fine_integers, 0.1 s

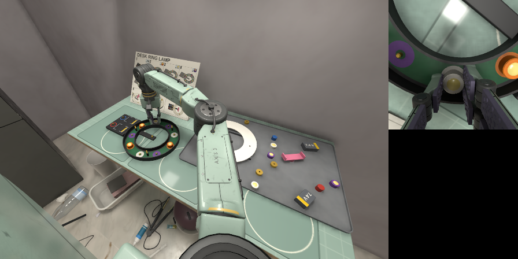R 660 503 31, 0 0 -100, -57 82 0, 24. Base. Head 28 43. Camera 228 38 521, 64 35 -68, 47 -88 0
66021,50265,3081,-9435,29935,49,2359,0,0,0,4947,7502

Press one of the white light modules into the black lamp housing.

66024,50269,1985,-9454,29982,11,1406,-4,4,1,4947,7503
